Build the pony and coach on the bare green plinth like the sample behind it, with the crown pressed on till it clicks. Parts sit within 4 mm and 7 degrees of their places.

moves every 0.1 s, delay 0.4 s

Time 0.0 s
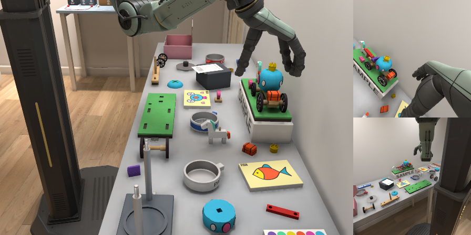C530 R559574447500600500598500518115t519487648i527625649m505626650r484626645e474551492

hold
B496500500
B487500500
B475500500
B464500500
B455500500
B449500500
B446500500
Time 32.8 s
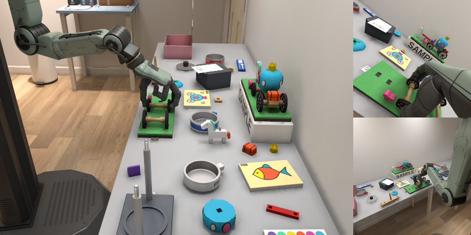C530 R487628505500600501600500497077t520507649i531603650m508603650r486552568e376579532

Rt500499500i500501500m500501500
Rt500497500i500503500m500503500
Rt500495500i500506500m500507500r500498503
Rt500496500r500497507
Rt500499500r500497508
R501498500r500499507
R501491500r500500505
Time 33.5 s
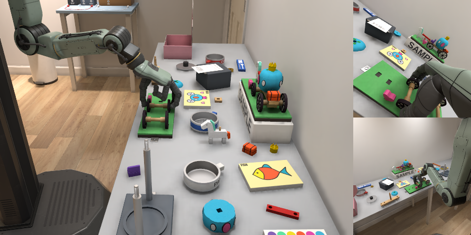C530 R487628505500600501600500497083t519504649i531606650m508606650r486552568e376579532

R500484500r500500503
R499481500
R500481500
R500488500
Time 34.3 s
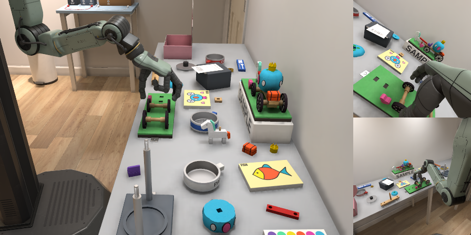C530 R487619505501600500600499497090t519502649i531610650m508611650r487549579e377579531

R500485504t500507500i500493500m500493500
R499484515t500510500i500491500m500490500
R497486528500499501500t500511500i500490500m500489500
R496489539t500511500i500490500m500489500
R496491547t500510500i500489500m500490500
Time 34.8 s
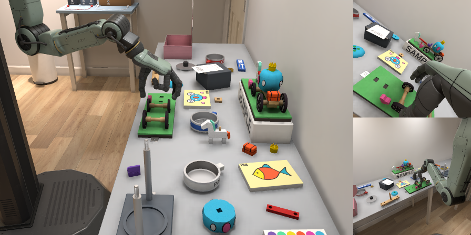C530 R487618505500600501600500497088t519503649i531609650m508610650r487549579e378579531

R495493550t500509500i500495500m500495500
R495494550t500502500i500495500m500495500
R496493549501499500500t500502500i500496500m500496500
R495494549501498500500t500502500i500497500m500498500
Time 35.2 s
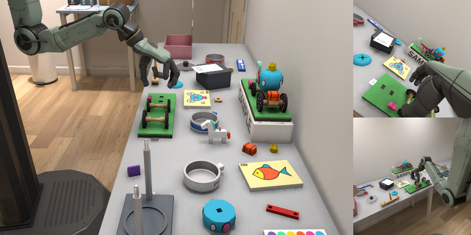C530 R486611516500600500600500498062t519516649i531597650m508597650r487549579e376579532

R495494549t501514498i499493499m500494498r500500498
R495494549t500501500i500499500m500499500r500500501
R496493549500499500500t500498500i500501500m500501500r500500501
R496493549
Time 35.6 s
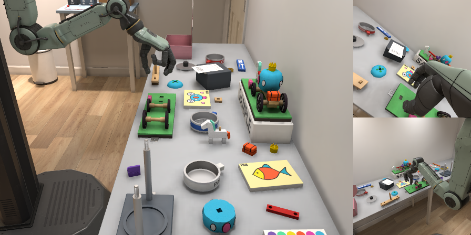C530 R484609536500600500600500498049t520522649i531590650m508590650r487549579e372579532

R496493550
R495494549501499501500
R496496545
R496500538501499500500
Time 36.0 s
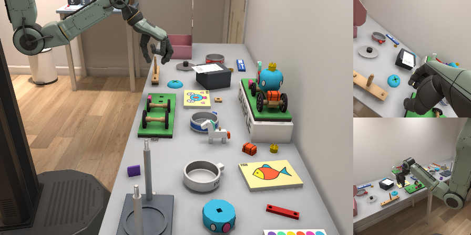C530 R482606557500600500600500500038t520528648i530585650m508586649r487549579e374579532

R498506524
R499511511
R500509503
hold
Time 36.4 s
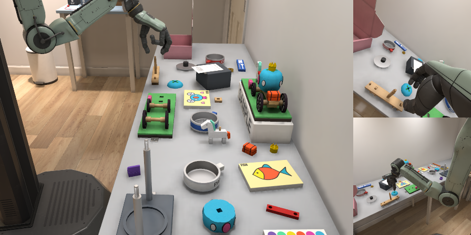C530 R479603581500600499600500500044t520525648i531587650m508588650r487549580e381578536

hold
hold
R499506503
R498514506500499500500
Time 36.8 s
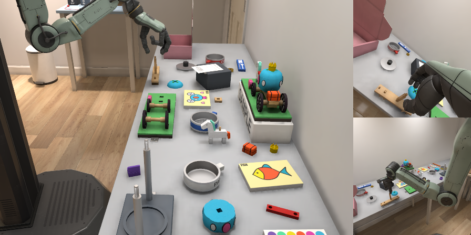C530 R479606588500600500600500501044t520525648i531587650m508588650r487549580e382578537

R499523505
R500528502
R500530500
R499531499
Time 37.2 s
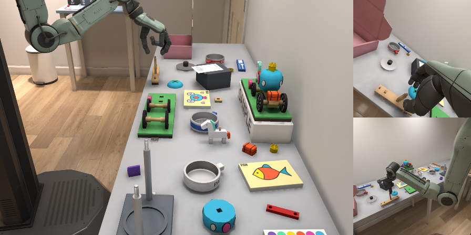C530 R479607588500600500600500501044t520525648i531587650m508588650r487549580e382578537

R499530499
R500527499
R500521500
R500514500
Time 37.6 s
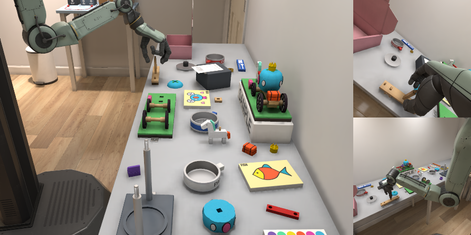C530 R479619590500600500600500502044t520525648i531587650m508588650r487549580e380578536

R500507500
hold
hold
hold
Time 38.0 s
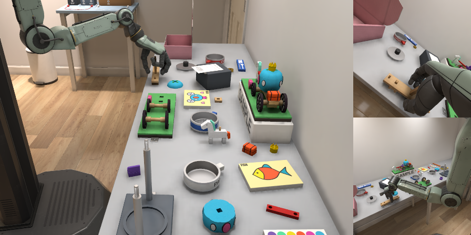C530 R478630590500600500600500502044t520525648i531587650m508588650r487549580e379579534

Rt500503500i500497500m500497500
Rt500505500i500495500m500496500
Rm500496500
Rt500504500i500495500m500496500
Rt500503500i500495500m500496500
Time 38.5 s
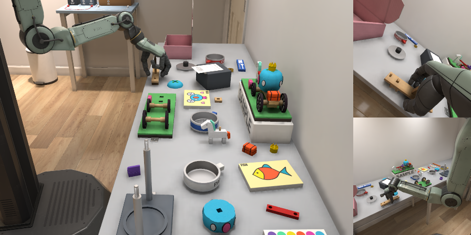C530 R478632590500600500600500502044t520525648i531587650m508588650r487549580e379579534

Rt500503500i500495500m500496500
Rt500503500i500495500m500496500
Rt500499500i500500499m500496500
Ri500501500m500496500
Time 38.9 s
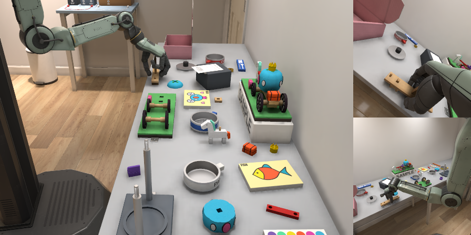C530 R478632590500600500600500502033t520530648i531581650m508582650r487549580e379579534

Rt500502500i500498500m501500500
Rt500507499i500496500m500500499r500500499
Rt500511498i499494499m500498499r500500496
R500495500t501511498m499496499
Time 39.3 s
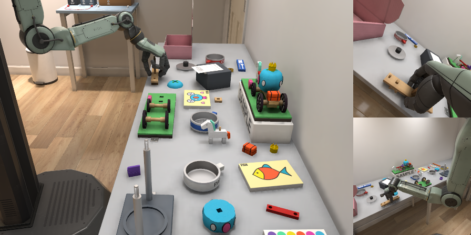C530 R478632590500600500600500502029t520530649i531578650m508578650r487549580e379579534

R500485500i499494499m500495499r500500496
R501479493i499493498m500495498r500500497
R502479481r500500497
R503482466500501501500r500501497
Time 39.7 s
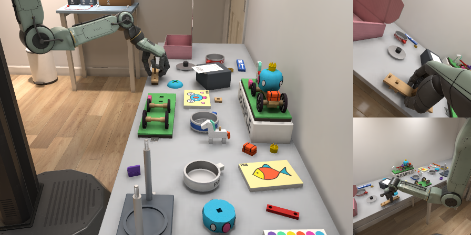C530 R478632590500600500600500502026t519533649i531577650m508578650r487549577e379579534

R504486454499501502500
R504488448499501502500r500501497
R505489447499501502500
R505489447498501502500t501511498r500501497
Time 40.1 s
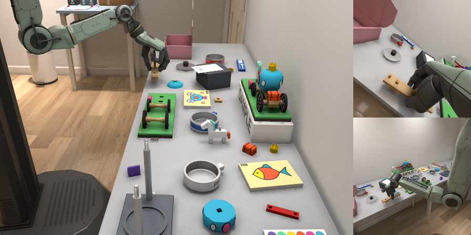C530 R479624584500600500600500502026t520532649i531577650m508577649r487549573e378579534

R505490447498501503500
R505490447498501503500
R505489446498501503500
R505490446498501503500
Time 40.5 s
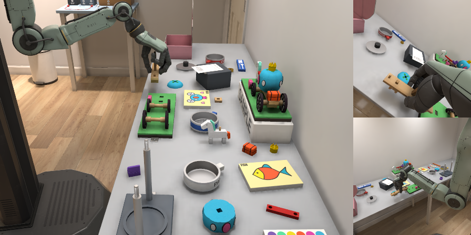C530 R481619564497600500600503501026t520532649i531576650m508577649r487550570e373579531

R506489447498502502500
R506489447498502502500
R505489447498501503500
R505490447498501503500
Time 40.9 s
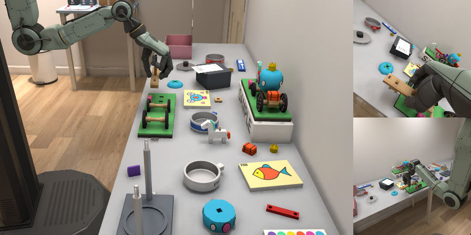C530 R482615541493600498600507499026t519532649i530576650m508577649r486551568e374579532

R506492446499501502500
R505502452499501502500
R503515462498501502500
R502523476
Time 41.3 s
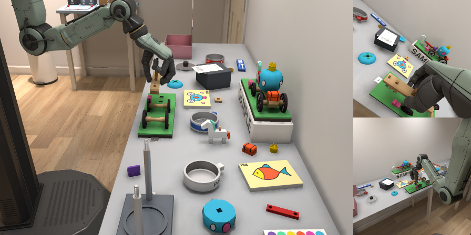C530 R485609514489599497599511497026t519532649i530576650m508577649r486551568e381578531

R501524489
R500519498
R500509501
hold
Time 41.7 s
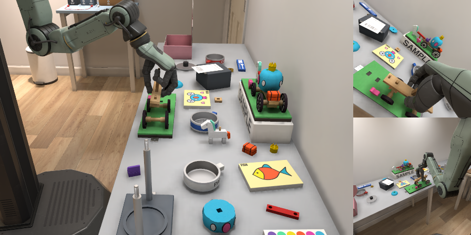C530 R486611496486599496599514496026t519532649i530576650m508577649r486551568e389578526

hold
R501502501500502501500
R502503501500503503500t502511497i500495499m499497499r500501499
R502505501
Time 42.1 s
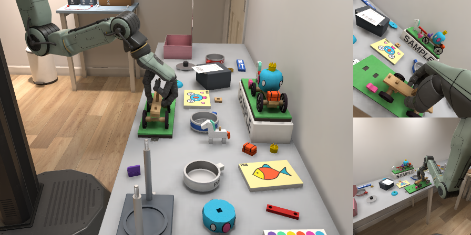C530 R487619493486599495599514496026t519532649i530576650m508577649r486551568e388578526

R501506500
R500505500
R499504500
R500503500
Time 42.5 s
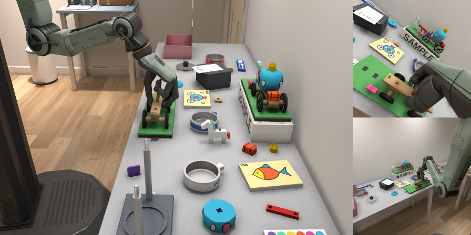C530 R487620493484599496598516493026t519532649i531577650m508577649r486551568e389578526

R500502500
R502501500
hold
R500501500500500497500
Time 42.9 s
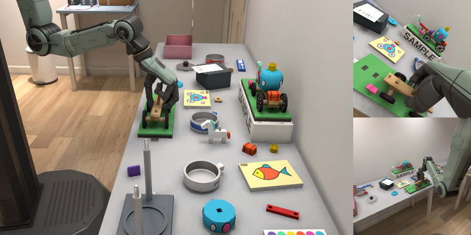C530 R487622493483598496598517493026t520533649i531577650m507578649r486552567e389578526

R498502500501500495500
R496502499502500492500
R496503499503500491500i499493498m500496499
R497503499503500493500
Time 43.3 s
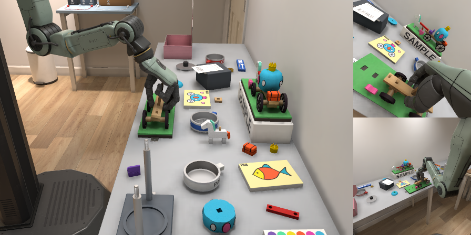C530 R488623493484599496598516493026t520533649i531577650m507578649r486552567e390577526

R498503499502500496500
hold
hold
hold
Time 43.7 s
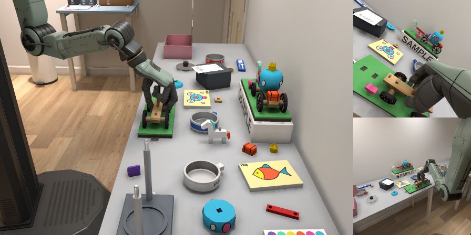C530 R487624493495600499600505493026t520533649i531577650m508578650r486552567e384578528

Rt501505499i499497499m500498499
Rt501500500i500500501m500499500
Rt500499500i500501500m500501500
R500500500
Rt500499500i500501499m500502500
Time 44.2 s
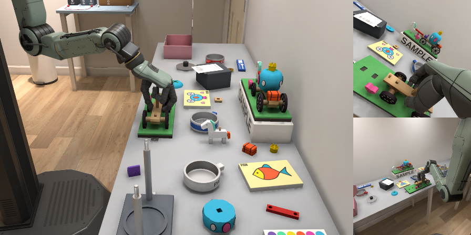C530 R486624493497600500600503494026t520533649i531577650m508578650r486552567e382578529

Ri500501500
Rt500495500i500505500m500505500r500500501
Rt500493500i500510500m500508500r500498506
Rm500508500r500497508
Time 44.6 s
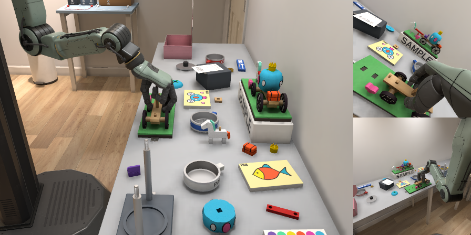C530 R486624493497600500600503494029t520531649i531578651m508579650r486552567e382578529

Rr500497508
Rr500499506
Rr500500504
hold
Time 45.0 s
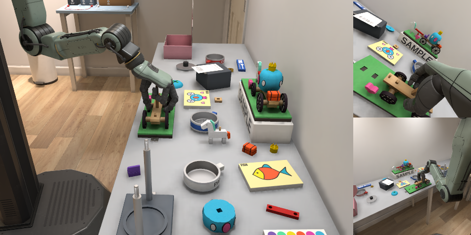C530 R486624493497600500600503494042t520525649i531586650m508586650r487550571e382578529

hold
R500494500r500500501
R500485500
R500472500
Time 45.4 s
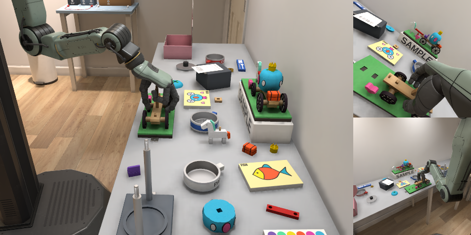C530 R486624493497600500600503494047t520523649i531589650m508589650r487548579e382578529

R500459500
R500454500
R500456499
R499468492
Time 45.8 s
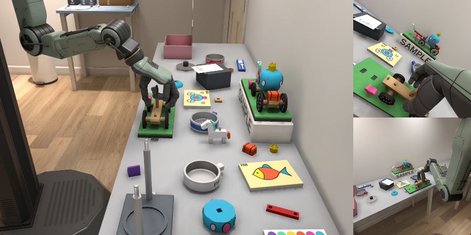C530 R486620493497600500600503494047t520523649i531589650m508589650r487548580e382578529

R497484481501499501500
R494499469501497500500
R493509458500495500500
R492515451500493500500
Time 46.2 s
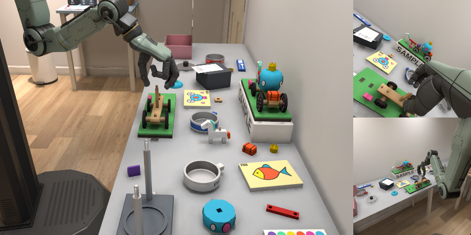C530 R486603493498600500600502494047t520523649i531589650m508589650r487548580e387578526

R491516450500493500500
R491516451500493499500
R491515451499492499500
R491515450499492500500
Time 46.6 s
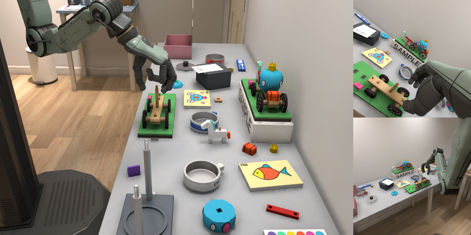C530 R484601480498600501600502498047t520523649i531589650m508589650r487548580e391577521

R491515450499492500500
R491515451499492499500
R491515451499493499500
R491516453500494500500
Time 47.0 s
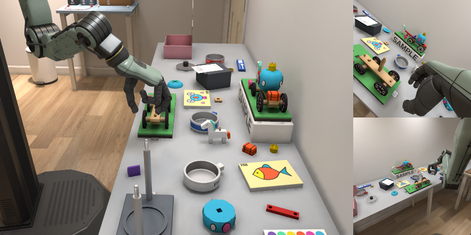C530 R480608458499600501599501510047t520523649i531589650m508589650r487548580e396574510

R492517456500495500500
R494517465499496500500
R496517480
R498514493
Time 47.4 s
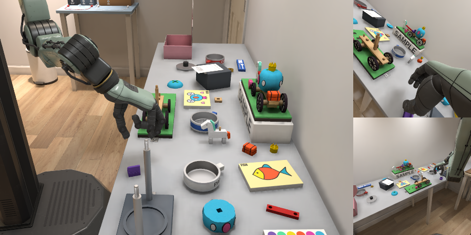C530 R476616433500600501597500523047t520523649i531589650m508589650r487548580e401568495

R500507499
hold
hold
hold
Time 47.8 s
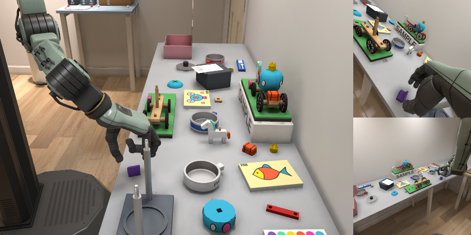C530 R474623421499600501596500528047t520523649i531589650m508589650r487548580e404561482

R500506504
R499512507500499499500
R499519506
R500523502
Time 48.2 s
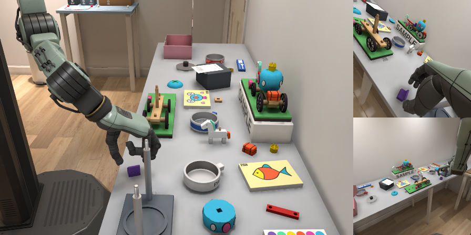C530 R474624420499600500596500528047t520523649i531589650m508589650r487548580e404560481

R500519500
R500513500499500500500
R500506500
hold
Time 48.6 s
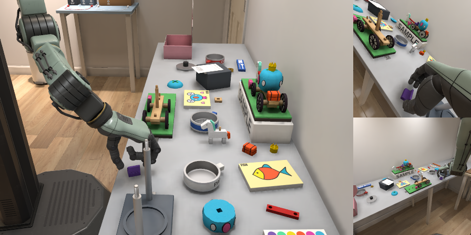C530 R473631422500600500596500529047t520523649i531589650m508589650r487548580e404561482

Ri499500500
Rt500501500
Rt500502500i500498500m500498500
Rt500505500i500495500m500495500
